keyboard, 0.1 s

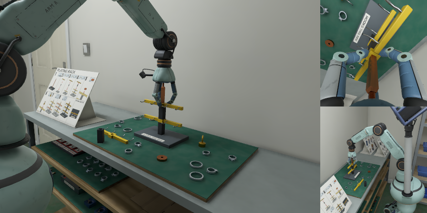R 19 190 881, 1 100 0, 62 -1 78, 24, tips 0 -20 145, 18 10 145, -18 9 145. Base. Camera 356, 1 23 97, 100 -4 0

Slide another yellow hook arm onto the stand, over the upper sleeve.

> thumb 0 -5 1 index 5 3 2 middle -5 3 2
